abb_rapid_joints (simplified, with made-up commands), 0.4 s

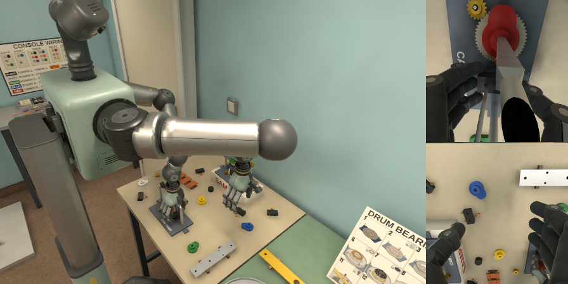R joints 99 53 -123 116 -64 -6 -33, 439 -285 188, 0 1 -100, -100 -6 0, 83, tips 0 -51 145, 23 50 147, 0 50 147, -23 50 147. L joints 71 -7 -123 99 -63 -22 15, 273 -56 40, -1 1 -100, 100 -2 -1, 48, tips 0 33 145, 23 -26 146, 0 -33 147, -23 -26 146. Torso joints 940. Base. Camera -138 -809 939, 54 65 -53, 77 -64 0
T_ROB_R: MoveAbsJ [99.2,53.2,-123.1,115.9,-64.1,-5.7,-33.4], v10, fine, tool0;
T_ROB_R: g_MoveTo 83.3;
T_ROB_R: Set_thumb [0.0,-51.5,145.2];
T_ROB_R: Set_index [23.0,49.7,146.8];
T_ROB_R: Set_middle [0.0,49.5,147.1];
T_ROB_R: Set_ring [-23.0,49.9,147.0];
T_ROB_L: MoveAbsJ [71.5,-7.4,-123.4,98.7,-62.6,-22.3,15.2], v10, fine, tool0;
T_ROB_L: g_MoveTo 47.8;
T_ROB_L: Set_thumb [0.0,32.9,145.1];
T_ROB_L: Set_index [23.0,-25.7,145.8];
T_ROB_L: Set_middle [0.0,-32.6,147.2];
T_ROB_L: Set_ring [-23.0,-25.8,146.1];
Set_torso [939.7];
Set_base [0.0,0.0,0.0];

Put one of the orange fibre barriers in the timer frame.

T_ROB_R: MoveAbsJ [99.2,53.2,-123.1,115.9,-64.1,-5.7,-33.5], v10, fine, tool0;
T_ROB_R: g_MoveTo 84.1;
T_ROB_R: Set_thumb [0.0,-51.9,145.2];
T_ROB_R: Set_index [23.0,50.0,146.8];
T_ROB_R: Set_middle [0.0,49.9,147.1];
T_ROB_R: Set_ring [-23.0,50.3,147.0];
T_ROB_L: MoveAbsJ [72.7,-7.1,-122.2,100.6,-64.0,-21.8,16.7], v40, fine, tool0;
T_ROB_L: g_MoveTo 59.8;
T_ROB_L: Set_thumb [0.0,39.2,145.1];
T_ROB_L: Set_index [23.0,-36.1,146.3];
T_ROB_L: Set_middle [0.0,-38.9,147.2];
T_ROB_L: Set_ring [-23.0,-35.9,146.1];
Set_base [0.0,-0.1,0.0];
